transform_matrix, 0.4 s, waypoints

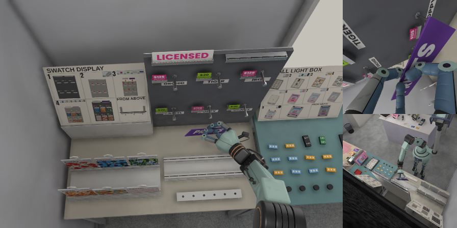R 643 21 354, 81 49 -31, -56 52 -65, 21, tips 0 15 130, 17 11 108, -16 11 108. Base. Camera 207 200 1425, 41 -2 -91, -5 -100 0
matrix: 0.158 -0.558 0.815 0.643 -0.702 0.517 0.490 0.021 -0.694 -0.650 -0.310 0.354; gripper: 0.021; thumb: 0.000 0.015 0.130; index: 0.017 0.011 0.108; middle: -0.016 0.011 0.108
base: 0.000 0.000 0.000

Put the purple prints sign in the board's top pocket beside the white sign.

matrix: 0.180 -0.613 0.770 0.654 -0.735 0.436 0.519 -0.016 -0.654 -0.659 -0.372 0.447; gripper: 0.026; thumb: 0.000 0.025 0.118; index: 0.017 0.010 0.109; middle: -0.016 0.010 0.108
base: -0.001 0.000 0.000
